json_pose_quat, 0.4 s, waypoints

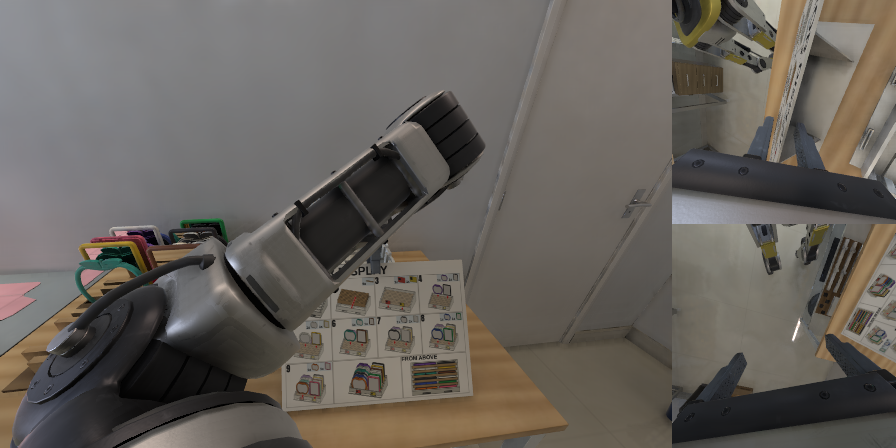R 323 -109 404, 0 0 -100, 0 100 0, 110. L 404 372 258, -26 -43 -86, 44 74 -50, 30. Base. Head 55 25. Camera 93 76 563, 52 74 -42, 82 -57 0
{"right": {"position": [0.323, -0.109, 0.404], "rotation": [0.000, 0.000, 1.000, 0.001], "gripper": 0.110}, "left": {"position": [0.404, 0.372, 0.258], "rotation": [0.070, -0.257, -0.930, 0.252], "gripper": 0.030}, "base": [0.000, 0.000, 0.000], "head": [0.961, 0.436]}

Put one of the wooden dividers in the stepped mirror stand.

{"right": {"position": [0.323, -0.110, 0.404]}, "left": {"position": [0.414, 0.390, 0.292], "rotation": [0.070, -0.257, -0.931, 0.251]}}
